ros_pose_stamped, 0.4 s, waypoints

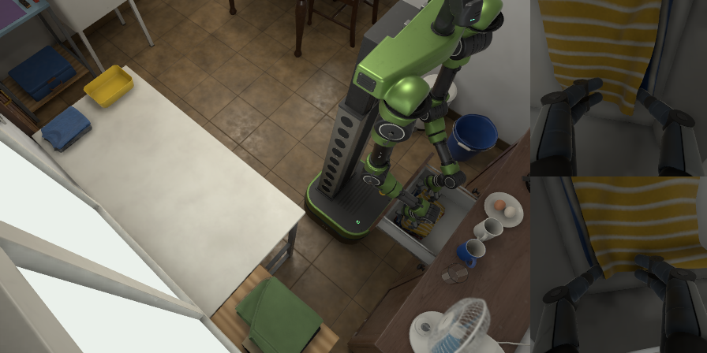R 343 -120 60, 12 5 -99, 99 1 12, 44, tips 0 -31 146, 12 30 147, -12 30 147. L 341 68 60, 12 -8 -99, -99 0 -12, 44, tips 0 31 145, 12 -30 147, -12 -30 147. Base. Camera 230 -973 1827, -30 29 -91, 74 67 -3
right_pose: {position: {x: 0.3429, y: -0.1195, z: 0.0603}, orientation: {x: 0.702, y: 0.710, z: 0.061, w: 0.024}}
right_gripper: {position: 0.0436}
right_thumb: {thumb_x: 0.0000, thumb_y: -0.0308, thumb_z: 0.1455}
right_index: {index_x: 0.0115, index_y: 0.0299, index_z: 0.1467}
right_middle: {middle_x: -0.0115, middle_y: 0.0297, middle_z: 0.1465}
left_pose: {position: {x: 0.3411, y: 0.0679, z: 0.0603}, orientation: {x: -0.704, y: 0.706, z: -0.072, w: 0.013}}
left_gripper: {position: 0.0440}
left_thumb: {thumb_x: 0.0000, thumb_y: 0.0313, thumb_z: 0.1454}
left_index: {index_x: 0.0115, index_y: -0.0299, index_z: 0.1467}
left_middle: {middle_x: -0.0115, middle_y: -0.0299, middle_z: 0.1465}
base: {forward: 0.0000, left: 0.0000, turn_left: 0.000}

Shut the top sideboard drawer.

right_pose: {position: {x: 0.3427, y: -0.1434, z: 0.0667}, orientation: {x: 0.701, y: 0.709, z: 0.065, w: 0.027}}
right_gripper: {position: 0.0439}
right_thumb: {thumb_x: 0.0000, thumb_y: -0.0310, thumb_z: 0.1455}
right_index: {index_x: 0.0115, index_y: 0.0304, index_z: 0.1467}
right_middle: {middle_x: -0.0115, middle_y: 0.0294, middle_z: 0.1464}
left_pose: {position: {x: 0.3399, y: 0.1032, z: 0.0656}, orientation: {x: -0.703, y: 0.706, z: -0.080, w: 0.020}}
left_gripper: {position: 0.0443}
left_thumb: {thumb_x: 0.0000, thumb_y: 0.0314, thumb_z: 0.1454}
left_index: {index_x: 0.0115, index_y: -0.0304, index_z: 0.1467}
left_middle: {middle_x: -0.0115, middle_y: -0.0293, middle_z: 0.1464}
base: {forward: -0.0004, left: -0.0001, turn_left: 0.000}
